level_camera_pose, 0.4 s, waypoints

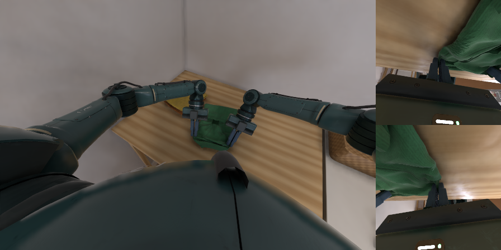R 188 492 274, -34 79 -51, 90 12 -41, 4. L 29 494 327, -6 80 -60, 96 -12 -24, 5. Base. Head 14 53. Camera 1276, 0 79 61, 100 0 0
R547623318466579449590512459004 L507623332494580440596488476005 B500500500 E500500

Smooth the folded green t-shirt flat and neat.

R547623318466580450590512459000 L507623332495581441596489476007
